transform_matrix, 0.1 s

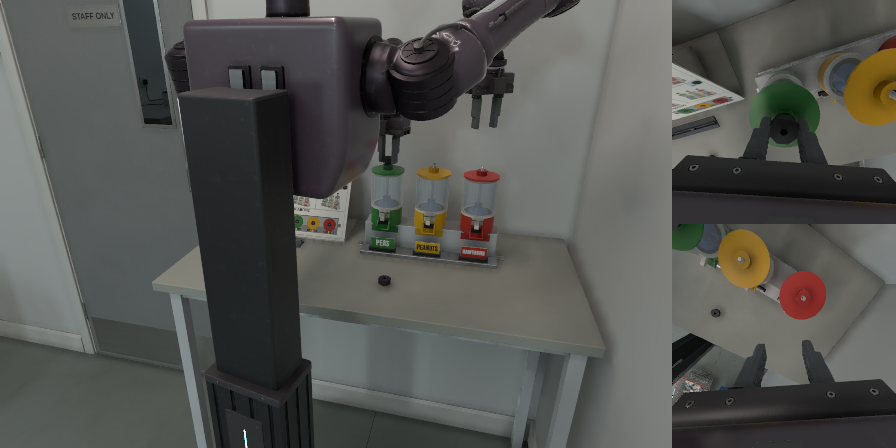R 560 -252 1259, 0 1 -100, 71 -70 -1, 43. L 573 5 1139, 0 0 -100, -20 -98 0, 31. Base. Camera -650 -433 1491, 82 41 -39, 44 -90 -2
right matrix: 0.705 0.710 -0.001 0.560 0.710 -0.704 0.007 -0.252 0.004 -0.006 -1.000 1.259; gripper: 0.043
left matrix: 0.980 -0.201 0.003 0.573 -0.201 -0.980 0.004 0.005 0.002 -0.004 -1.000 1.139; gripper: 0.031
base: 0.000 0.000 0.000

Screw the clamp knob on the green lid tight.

right matrix: 0.704 0.710 -0.001 0.560 0.710 -0.704 0.007 -0.252 0.004 -0.006 -1.000 1.259
left matrix: 0.759 -0.652 0.004 0.572 -0.652 -0.759 0.003 0.004 0.001 -0.005 -1.000 1.138; gripper: 0.000
